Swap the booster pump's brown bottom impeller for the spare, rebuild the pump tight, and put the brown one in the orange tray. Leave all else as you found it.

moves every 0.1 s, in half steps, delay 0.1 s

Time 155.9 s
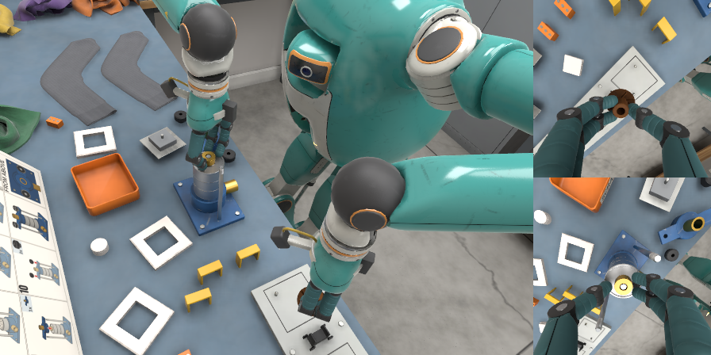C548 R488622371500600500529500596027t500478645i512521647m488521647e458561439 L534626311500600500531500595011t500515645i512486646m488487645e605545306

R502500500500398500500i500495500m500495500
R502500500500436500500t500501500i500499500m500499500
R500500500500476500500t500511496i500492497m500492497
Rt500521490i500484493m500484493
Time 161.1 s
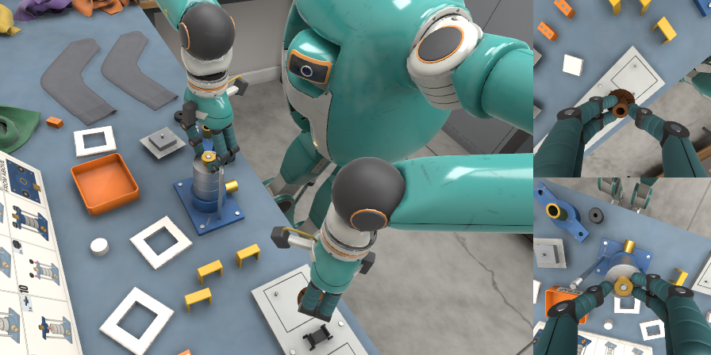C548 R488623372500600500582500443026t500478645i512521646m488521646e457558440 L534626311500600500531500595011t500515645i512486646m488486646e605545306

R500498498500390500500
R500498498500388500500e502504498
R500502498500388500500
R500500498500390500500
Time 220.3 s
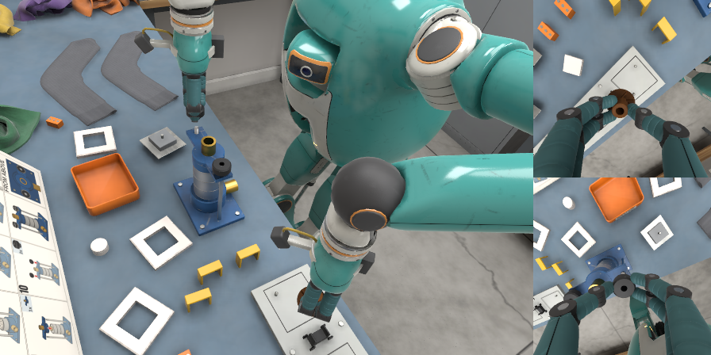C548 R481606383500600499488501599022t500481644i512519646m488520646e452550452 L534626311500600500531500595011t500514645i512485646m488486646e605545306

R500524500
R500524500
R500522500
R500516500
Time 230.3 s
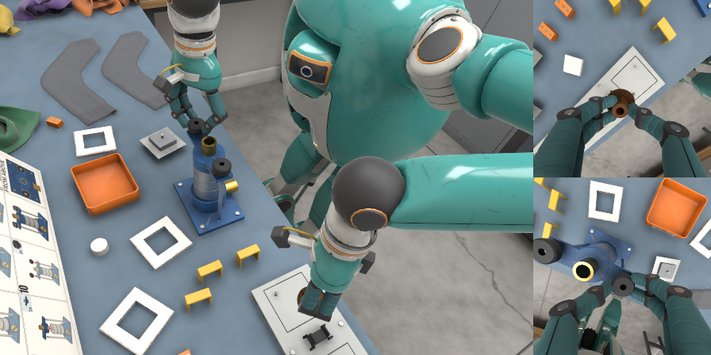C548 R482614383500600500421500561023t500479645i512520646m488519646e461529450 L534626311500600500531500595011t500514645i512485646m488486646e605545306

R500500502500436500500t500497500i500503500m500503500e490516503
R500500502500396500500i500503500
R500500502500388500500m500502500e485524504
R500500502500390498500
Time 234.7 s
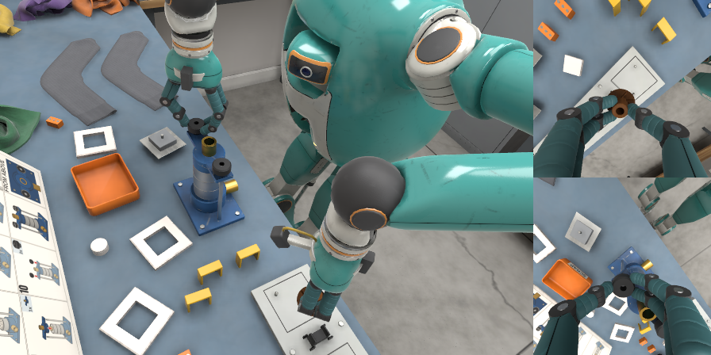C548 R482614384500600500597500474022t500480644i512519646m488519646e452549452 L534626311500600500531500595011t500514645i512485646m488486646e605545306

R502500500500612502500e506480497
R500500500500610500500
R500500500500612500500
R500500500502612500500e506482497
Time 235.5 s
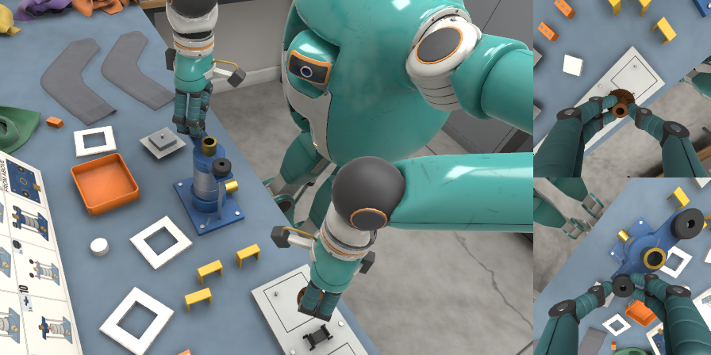C548 R482614384500600499465500406022t500480644i512518646m488519646e455541452 L534626311500600500531500595011t500514645i512485646m488486646e605545306

R500500498502612500500
R500500500500612502500e513474496
R498500500500610502500
R498500500502610500500
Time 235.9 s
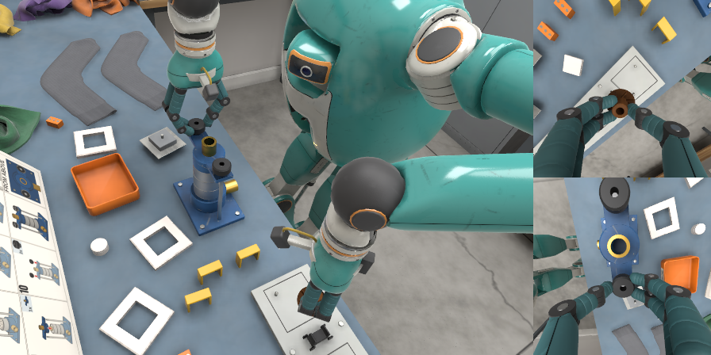C548 R482614383500600499407499464022t500480644i512518646m488519646e457536452 L534626311500600500531500595011t500514645i512485646m488486646e605546306

R498500500500610498500e513478496
R498500500500612500500t500525489i500480492m500480492
R498500500500612500500t500509497i500493498m500493498
R498500500500596500500t500499500i500501500m500501500e514476498
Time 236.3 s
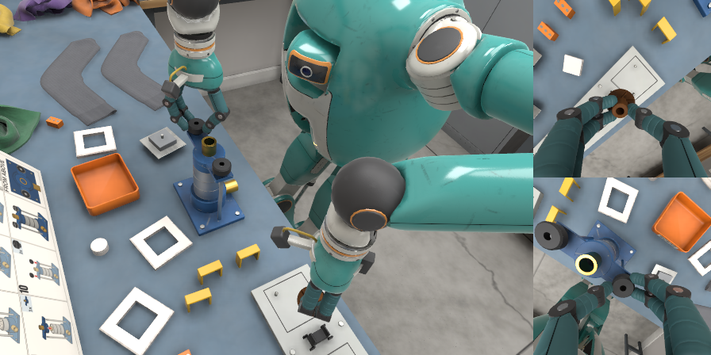C548 R482614383500600500410500545022t500480645i512518646m488519646e460531451 L534626311500600500531500595011t500514645i512485646m488486646e605545306

R500500502500518500500t500498500i500502500m500502500
R500500500500434500500t500498500i500503500m500503500
R500500502500396498500i500502500m500503500e483526506
R500500502500390500500t500499500i500502500
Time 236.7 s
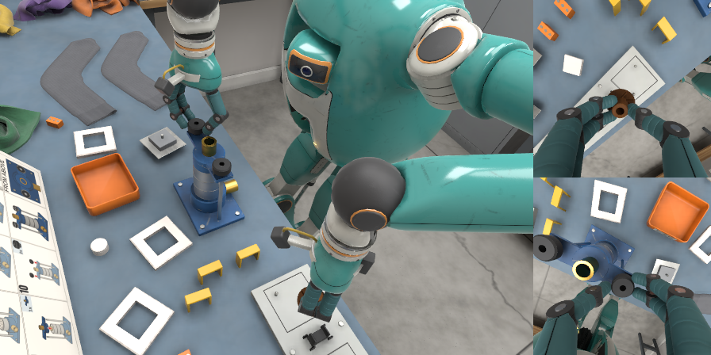C548 R482614383500600500408500540028t500477645i512521646m488522646e460530451 L534626311500600500531500595011t500514645i512485646m488486646e605546306

R500500500500390500500t500499499i500501500
R500500500500390500500e488524502
R500500502500390500500i500502500
R500500502500388500500
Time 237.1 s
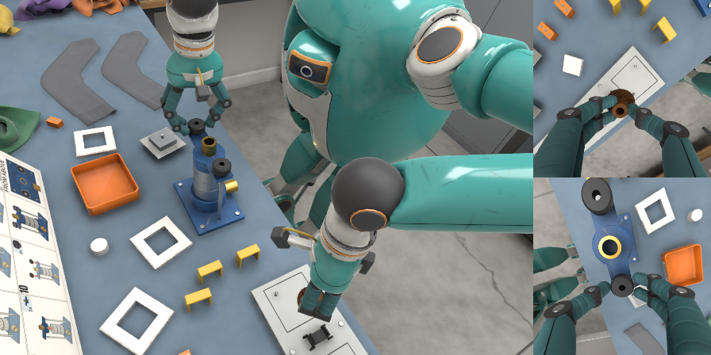C548 R482614383500600500409500459031t500475644i512523646m488523646e457536452 L534626311500600500531500595011t500514645i512485646m488486646e605546306

R500500500500388498500t500500501m500501500e492520501
R500500500500390498500t500499501
R500500500500390500500
R500502500500390500500m500501500e494518499
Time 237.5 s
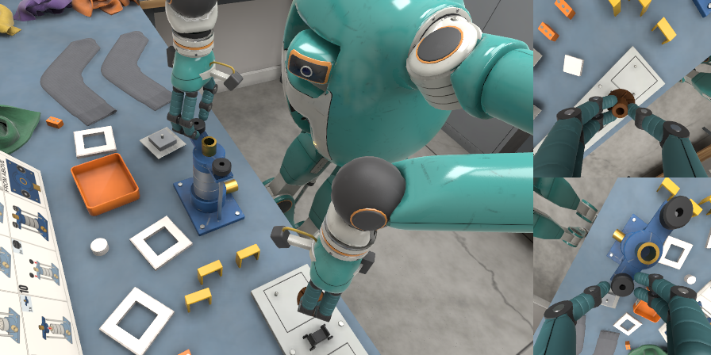C548 R482614384500600500469500405033t500475645i512524647m488524646e455541452 L534626311500600500531500595011t500514645i512485646m488486646e605545306

R500500500500390500500i500501500
R500500500500388500500
R500502500500388500500e494518499
R498500498500390500500
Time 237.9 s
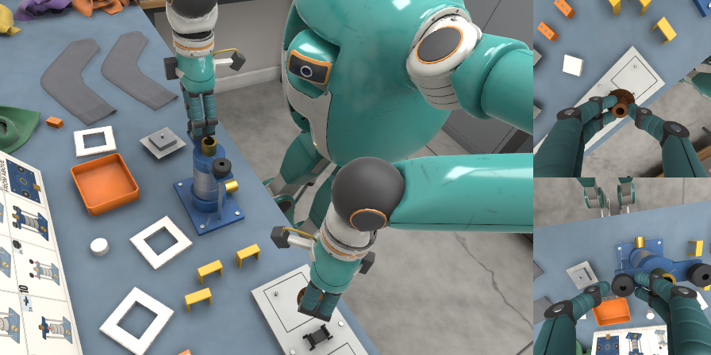C548 R482614384500600500550500414033t500475645i512525646m488525646e453545452 L534626311500600500531500595011t500514645i512485646m488486646e605545306

R498498498500390500500
R500500498500388500500e498512498
R500502500500388500500
R500500500500390500500
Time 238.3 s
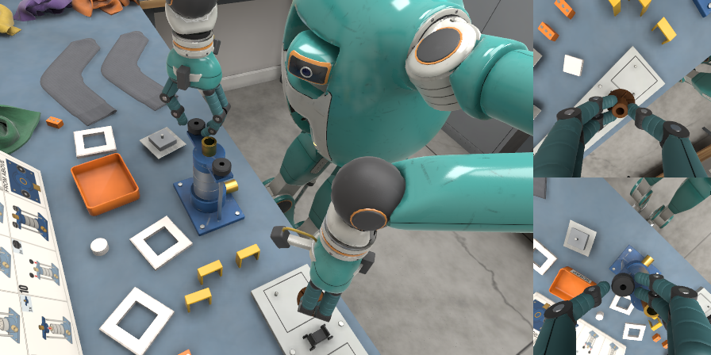C548 R482614383500600500598500480033t500475645i512525646m488524646e453549452 L534626311500600500531500595011t500514645i512485646m488486646e605545306

R500500500500390500500e498512498
R500500498500390500500
R500500498500390500500
R502500500500390500500e498512498
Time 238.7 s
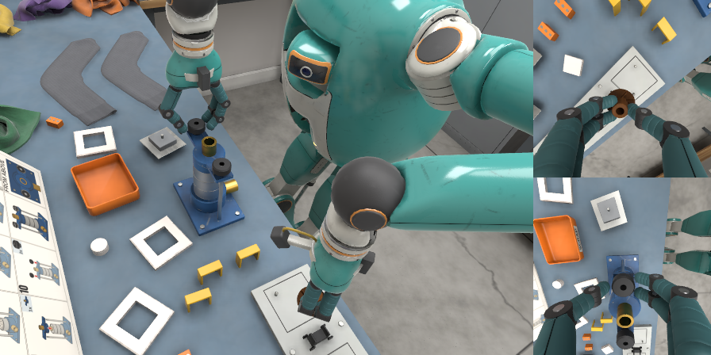C548 R482614383500600500581500558033t500475645i512525646m488524646e452552452 L534626311500600500531500595011t500514645i512485646m488486646e605545306

R502500500500388500500
R500500500500388500500t500503500i500496500m500497500e500508498
R500500500500390500500t500504500i500495500m500496500
R502500498500396500500
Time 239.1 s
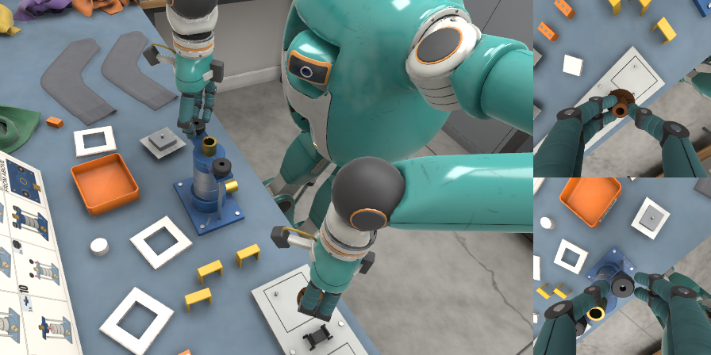C548 R482614383500600500511500599031t500476645i512524646m488523646e452554452 L534626311500600500531500595011t500514645i512485646m488486646e605545306

R502502500500434500500t500504500i500495500m500496500
Rt500499500i500499500m500501500
Rt500512496i500490497m500492498
R500500500500500500500t500524489i500481492m500482493
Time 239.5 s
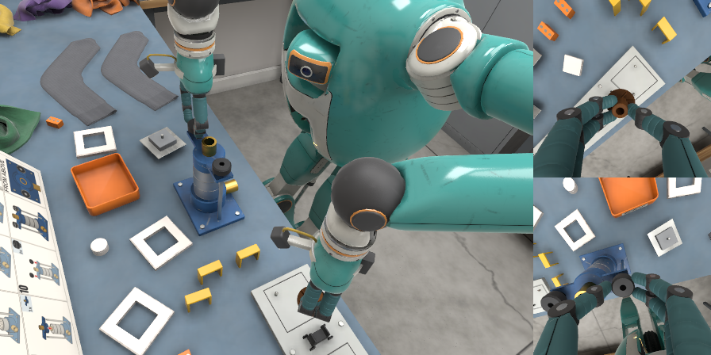C548 R482614383500600500472500596024t500479645i512520646m488520646e451556452 L534626311500600500531500595011t500514645i512485646m488486646e605546306

Rt500533482i500474488m500475489
R500498500500508500500t500531483i500475489m500476490
R498498500500546500500t500531483i500475489m500476490e502490500
R498498500500588500500t500531484
R498498502500606500500
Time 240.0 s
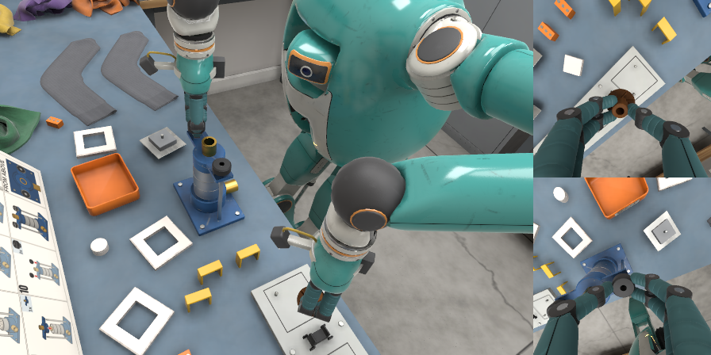C548 R482614383500600500496500600022t500480644i512519646m488519645e452556451 L534626311500600500531500595011t500514645i512485646m488486646e605545306

R498498502500610500500e502484502
R498498502500612500500
R500498502500610500500
R500498502500610500500e502484500
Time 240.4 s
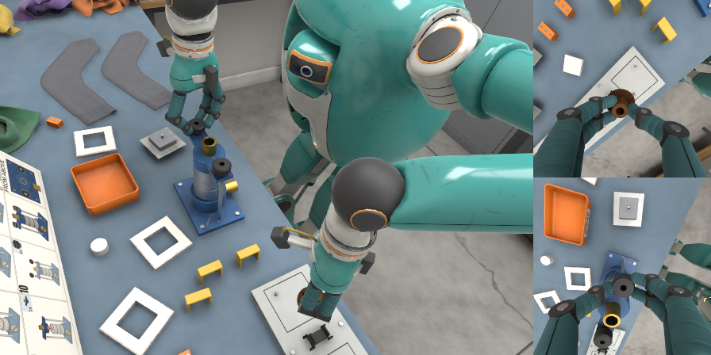C548 R482614383500600500571500571022t500480644i512519646m488519645e452553452 L534626311500600500531500595011t500514645i512485646m488486646e605545306

R500498502500612502500
R500498502500610502500
R502498502500610500500
R502498502500610500500e504482501
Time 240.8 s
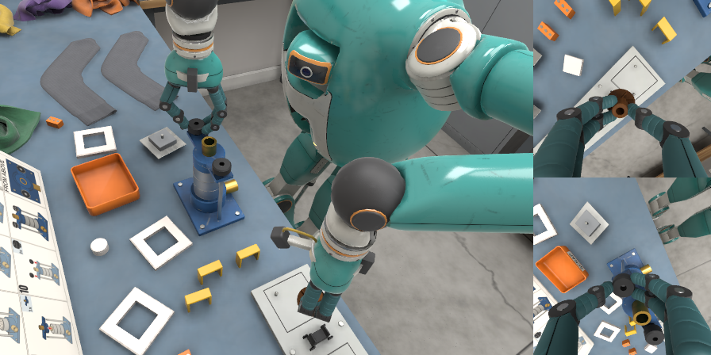C548 R481614383500600500600500495022t500480644i512519646m488519645e452550452 L534626311500600500531500595011t500514645i512485646m488486646e605545306

R502498500500612500500
R502498500500612500500
R502498500500610500500e506480501
R502498500500610500500
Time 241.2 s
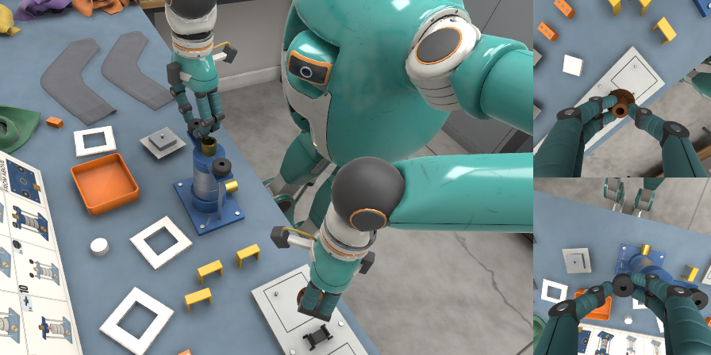C548 R482614384500600500563500422022t500480644i512519646m488519645e453547452 L534626311500600500531500595011t500514645i512485646m488486646e605545306

R502498500502612500500
R502498498502612500500e508476497
R502498498500610502500
R502498498500610502500
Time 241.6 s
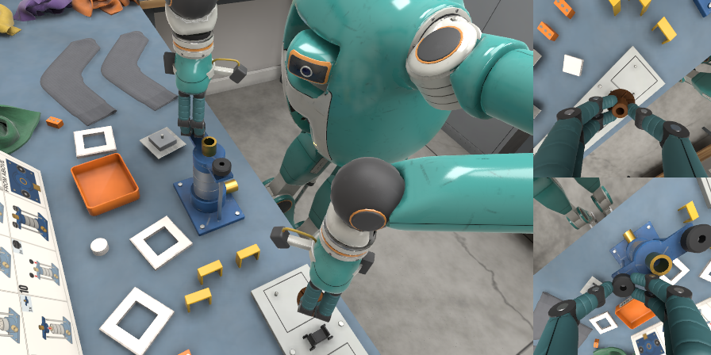C548 R482614384500600500485500401022t500480644i512519646m488519645e454543452 L534626311500600500531500595011t500514645i512485646m488486646e605546306

R500498498500612500500
R500498498500612500500e510476497
R500498498500610500500
R500498498500610500500
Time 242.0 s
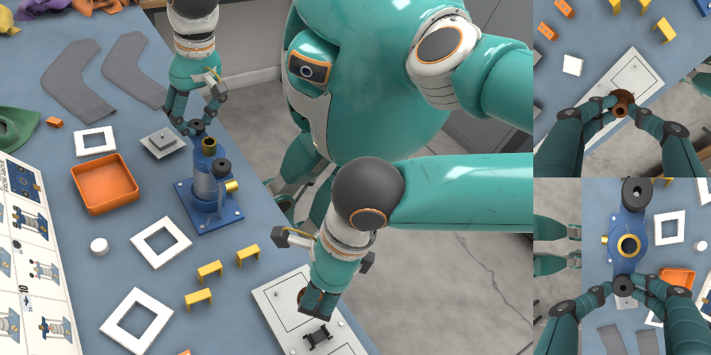C548 R482614384500600500417500445022t500480644i512519646m488519645e456539452 L534626311500600500531500595011t500514645i512485646m488486646e605545306

R498498498500612500500e512474498
R498498498502612500500
R498498498502612500500t500524489i500480492m500482493
R498498500500610500500t500508497i500493498m500493498e517472496
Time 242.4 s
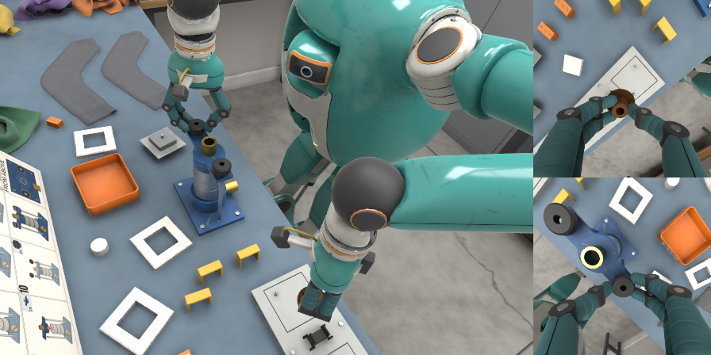C548 R482614383500600500403500525022t500480644i512519646m488519645e459533451 L534626311500600500531500595011t500514645i512485646m488486646e605546306

R498500500500594500500t500499500i500501500m500501500
R498500500500518500500t500498500i500502500m500502500
R500500500500436500500t500498500i500503500m500503500
R500500502500398500500e485522506
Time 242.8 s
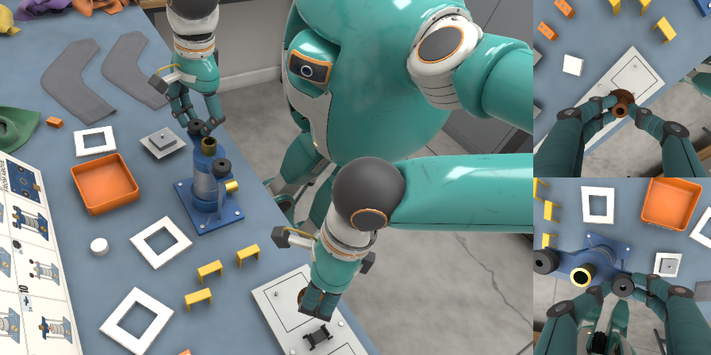C548 R482614383500600500418500557027t500477645i512521646m488521646e461530450 L534626311500600500531500595011t500514645i512485646m488486646e605545306

R500500502500390500500
R500500502500388500500
R500500500500388500500e487522506
R500500502500390498500
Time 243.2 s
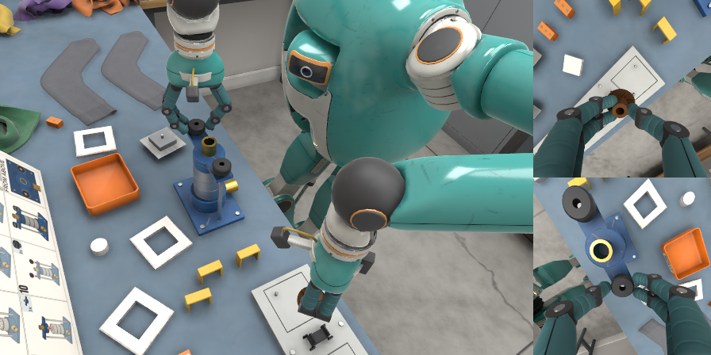C548 R482614383500600500402500478029t500476645i512522646m488522646e457536451 L534626311500600500531500595011t500514645i512485646m488486646e605545306

R500500502500390498500e492518503
R500500500500388500500i500501500m500501500
R500500500500388500500i500502500
R500500500500390498500e492522501
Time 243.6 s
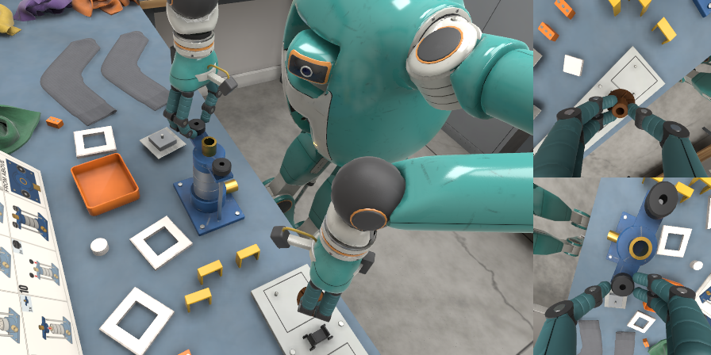C548 R482614384500600500451500413030t500476645i512523646m488523646e455540452 L534626311500600500531500595011t500514645i512485646m488486646e605545306

R498500500500390500500t500499500m500501500
R498500500500390500500
R500502500500388500500t500498500m500501500e494518501
R500502500500388500500t500499501
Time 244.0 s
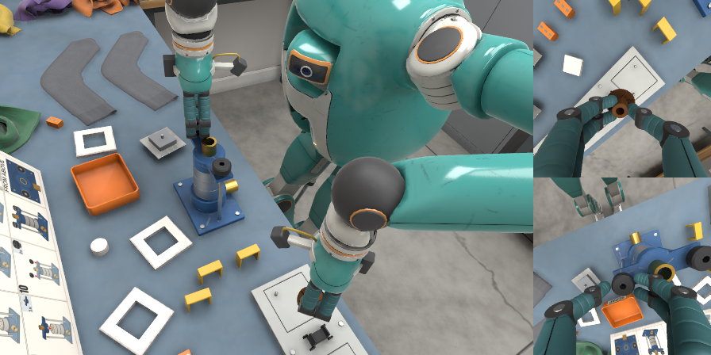C548 R481614384500600500531500405031t500475645i512524646m488524646e454545452 L534626311500600500531500595011t500514645i512485646m488486646e605545306

R500500498500388500500i500501501e496514499
R500500498500390498500m500501501 Lt500486494
R502502498500390500500m500502501e498514498
R500500498500390500500
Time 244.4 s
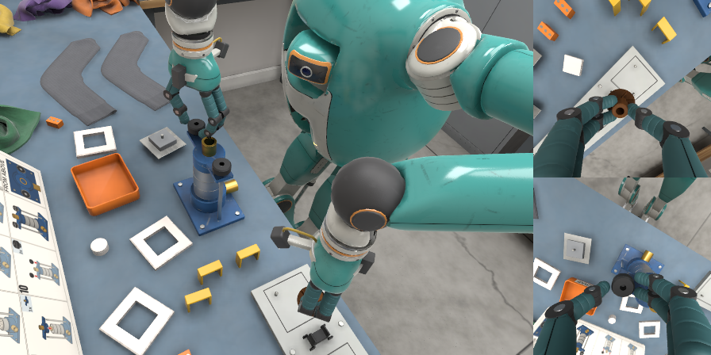C548 R482614384501600500591500459033t500475646i512525647m488524646e453549452 L534626311500600500531500595011t500514645i512485646m488486646e605546306

R500498500500388500500t500499500
R500502500500388500500e496512499
R500500498500390500500
R500500500500390500500
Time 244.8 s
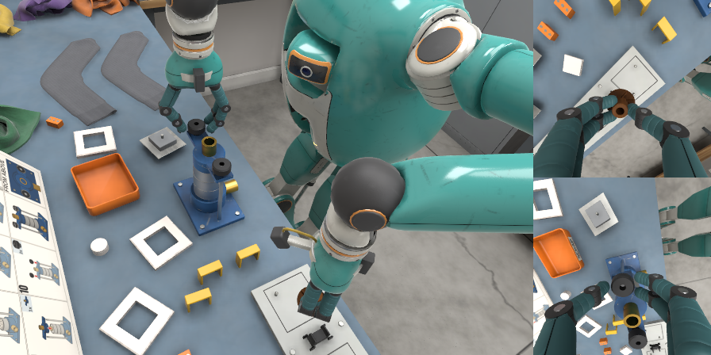C548 R482614383500600500591500541034t500474646i512525647m488525647e452552452 L534626311500600500531500595011t500514645i512485646m488486646e605546306

R500498500500390500500e500508500
R500500500500390500500
R500500498500390500500t500505500i500495500m500496500
R502502500500388500500i500494500m500495500e498510498
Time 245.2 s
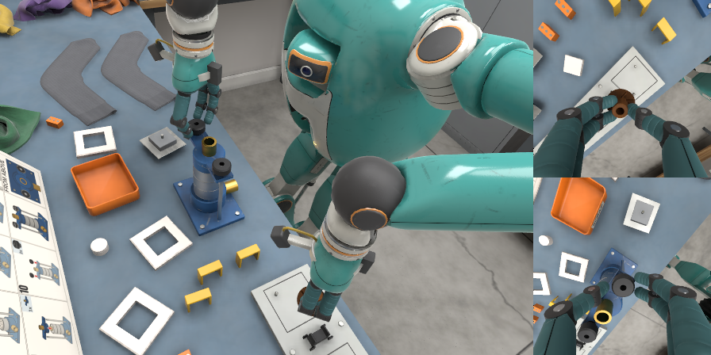C548 R482614383500600500532500595034t500474646i512525647m488525647e452554452 L534626311500600500531500595011t500514645i512485646m488486646e605545306

R502500500500396500500t500505500m500495500
R500500500500436500500i500499500m500498500
R500500500t500513495i500490496m500491497
R500500500500496500500t500525489i500480492m500482493
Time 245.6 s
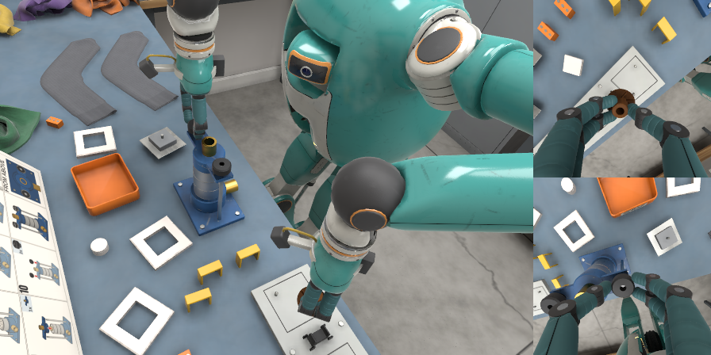C548 R482614383500600500473500596026t500478646i512521647m488521647e451556451 L534626311500600500531500595011t500514645i512485646m488486646e605545306

Rt500532483i500475489m500476490
Rt500530484
Rt500531484i500475490m500476490
Rt500530484i500476490
R500498502500524500500
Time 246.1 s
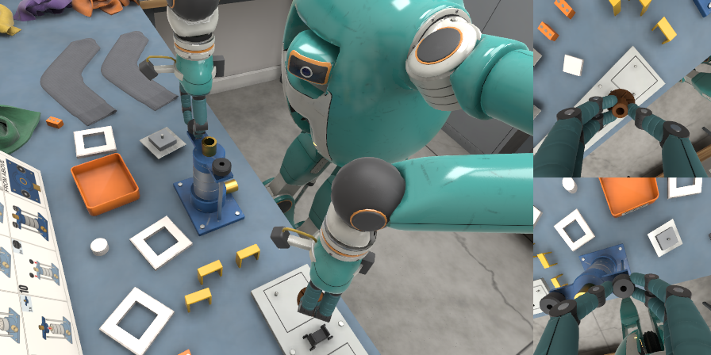C548 R482614383500600500472500596022t500480645i512519646m488519646e451556451 L534626311500600500531500595011t500514645i512485646m488486646e605545306

R500498502500566500500
R500498502500594500500e502486502
R500498502500604500500
R500498502500606500500
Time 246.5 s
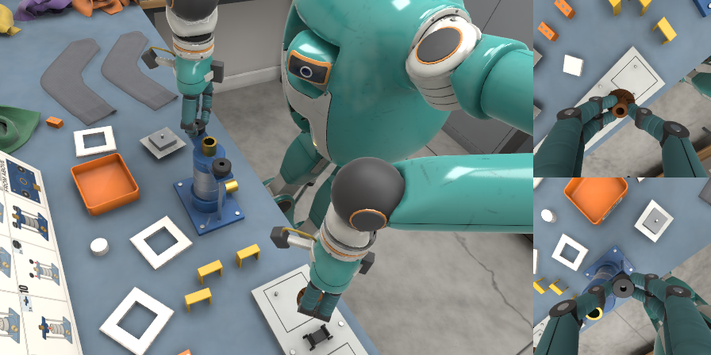C548 R482614383500600500522500597022t500480645i512518646m488519646e452555451 L534626311500600500531500595011t500514645i512485646m488486646e605545306

R500498502500606500500e502486502
R500498502500604502500
R502498502500604502500
R502498500500604500500
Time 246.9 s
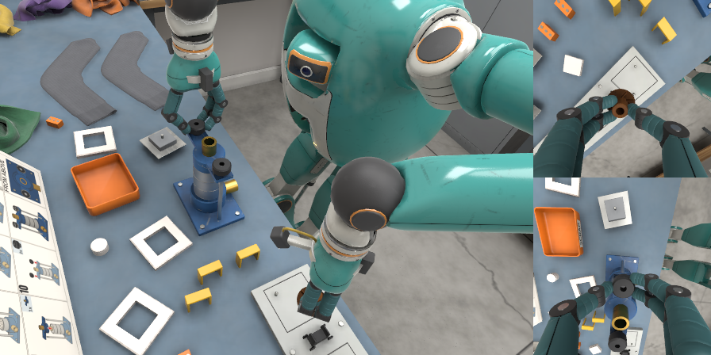C548 R481614383500600501585500552022t500480645i512518646m488519646e452552452 L534626311500600500531500595011t500514645i512485646m488486646e605545306

R502498500500604500500e502484502
R502498500500604502500
R502498500500604502500
R502498500500604500500e504482503
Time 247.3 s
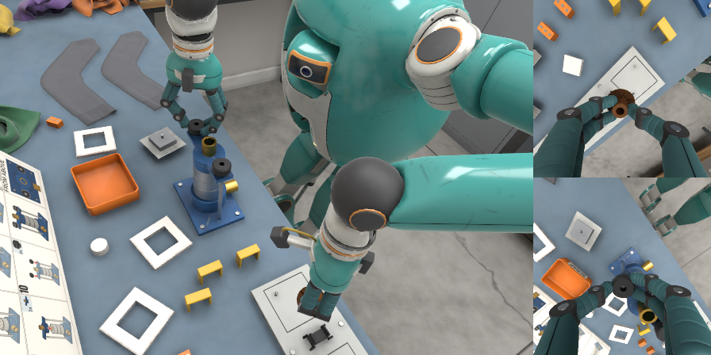C548 R482615384500600501597500477022t500480645i512518646m488519646e452550452 L534626311500600500531500595011t500514645i512485646m488486646e605546306

R502498500500604500500
R502498500500606500500
R500498500500606502500
R500498500502604502500t500529485i500477490e506480497
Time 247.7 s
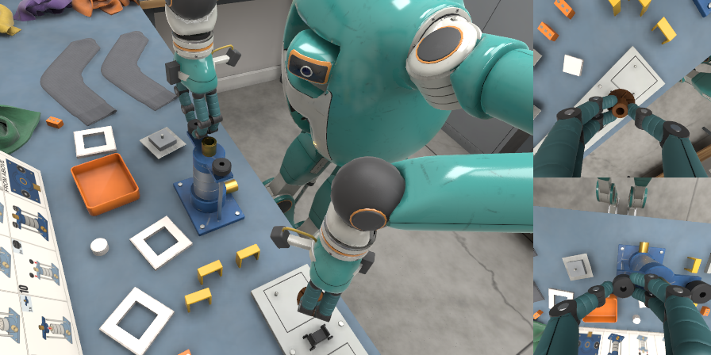C548 R482615384501600500552500415022t500480645i512518646m488519646e453547452 L534626311500600500531500595011t500514645i512485646m488486646e605545306

R500498498500604500500
R500498498500604500500e508476499
R500498498502606500500
R500498500502582500500
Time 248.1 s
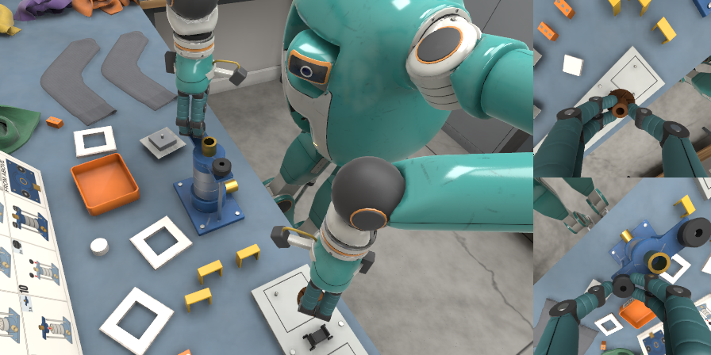C548 R482615384500600500477500403022t500480645i512518646m488519646e454543452 L534626311500600500531500595011t500514645i512485646m488486646e605545306

R500498500500540500500
hold
hold
hold
R500498500502524500500
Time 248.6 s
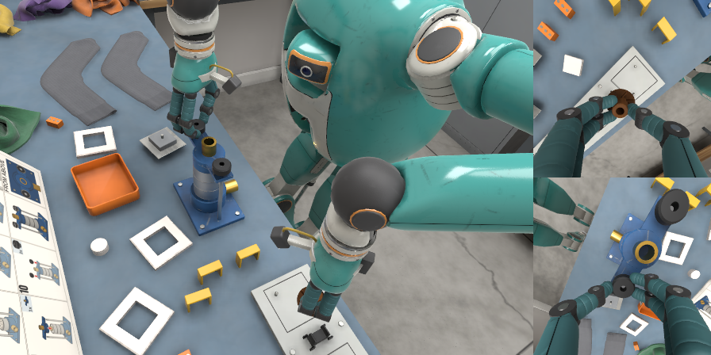C548 R482615384500600500451500413022t500480645i512518646m488519646e455541452 L534626311500600500531500595011t500514645i512485646m488486646e605546306

R500498500502548500500
R500498500500556500500
R500498500500552500500
R498498500500532500500e504490499
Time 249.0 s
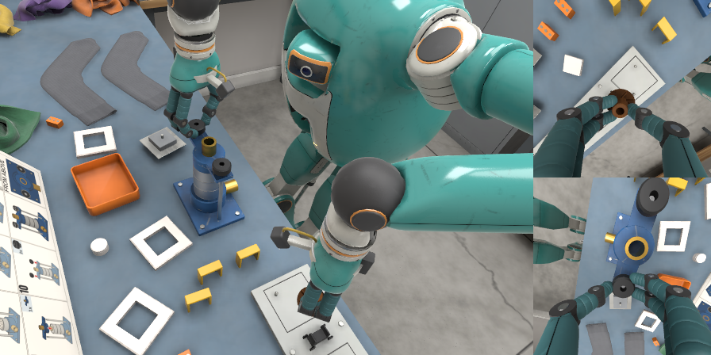C548 R482615384500600500429500429022t500480645i512518646m488519646e455540452 L534626311500600500531500595011t500514645i512485646m488486646e605545306

R498498500500512500500
hold
hold
R500498500500544500500
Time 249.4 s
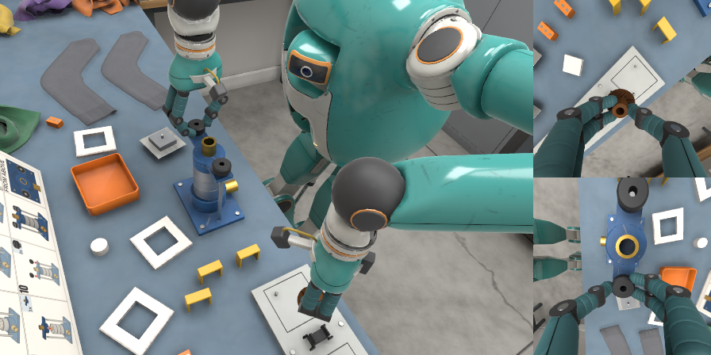C548 R482615383500600499420500440022t500480645i512518646m488519646e456539452 L534626311500600500531500595011t500514645i512485646m488486646e605545306

R500498500502580500500
R498498500502558500500e508484497
R498498500500522500500
hold
